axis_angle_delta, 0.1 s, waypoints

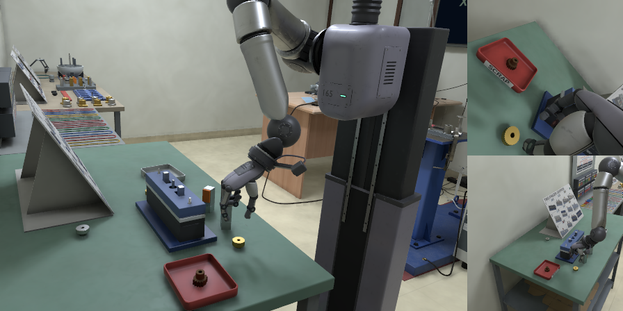R 417 6 73, 0 0 -100, 94 -34 0, 20, tips 13 16 104, 13 62 105, 5 37 62, -8 34 56. Base. Camera 886 547 436, -61 -73 -31, -78 63 5

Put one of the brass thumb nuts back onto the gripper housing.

position: -0.3 0.6 -3.1; rotation: -0.30 -0.26 -0.92 0.7; gripper: 2.4; thumb: 0.0 -0.2 0.0; index: 0.0 0.3 0.0; middle: 0.0 0.0 0.0; ring: 0.0 0.0 0.0
